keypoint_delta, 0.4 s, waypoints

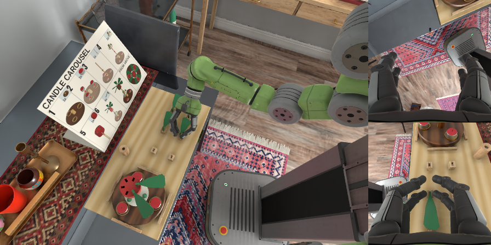R 14 812 357, -26 71 -65, -93 0 37, 11, tips 18 -14 147, 18 13 147, -18 14 147, -18 -14 147. L -28 692 -108, -2 100 1, 70 1 71, 126, tips 18 74 147, 18 -74 147, -18 -74 147, -18 74 147. Base. Camera 894, 3 90 44, 100 -4 0

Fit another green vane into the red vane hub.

R499512500496500502504500498i500500500m500500500r500499500 L500500500 B500500500
